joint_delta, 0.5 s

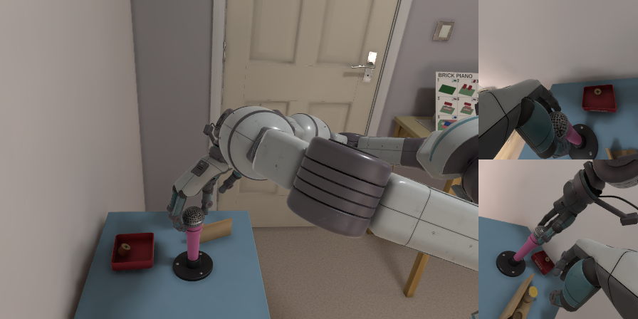R joints 72 55 -33 119 53 -62 8, 757 -230 167, 38 0 -93, 75 58 31, 31, tips 21 33 153, 33 84 154, 9 84 154. L joints 139 8 -112 85 81 -93 124, 798 -75 177, 0 -2 -100, -64 -77 1, 60, tips 21 -17 153, 30 -98 154, 5 -98 155. Torso joints 411. Camera 648 692 781, 4 -87 -48, -99 -9 6

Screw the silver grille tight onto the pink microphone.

R497500499500499502500500t500500500i500500500m500500500 L444384489209763282921490t500495500i500505500m500505500 T502
